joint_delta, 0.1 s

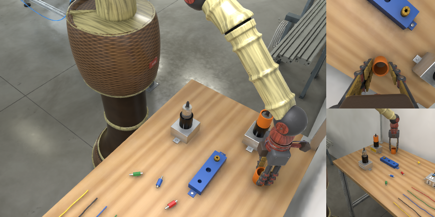R joints 17 67 19 43 0 50 132, 782 -228 47, 0 0 -100, -52 86 0, 45. Torso joints 410. Base. Camera 738 -794 883, -35 57 -74, 85 52 0

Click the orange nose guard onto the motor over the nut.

R501459509529500502499491 B500500500
